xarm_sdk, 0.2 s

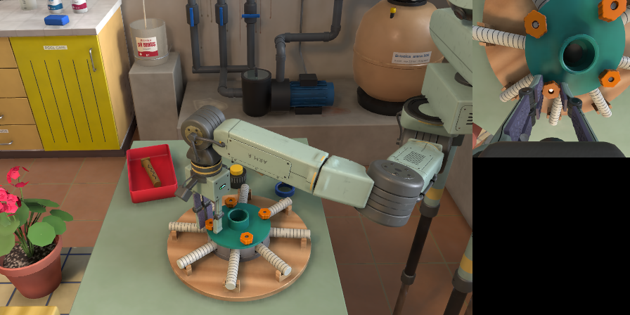R 732 178 89, 0 0 -100, -79 62 0, 26. Base. Camera 626 929 775, 5 -83 -56, -100 -4 -2
arm.set_servo_cartesian([732.3, 178.3, 89.4, -180.0, -0.1, -128.2])
arm.set_gripper_position(187)
base.move(0.0, 0.0, 0.0)

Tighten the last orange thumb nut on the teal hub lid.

arm.set_servo_cartesian([732.2, 178.2, 89.6, -180.0, -0.1, -157.8])
arm.set_gripper_position(162)
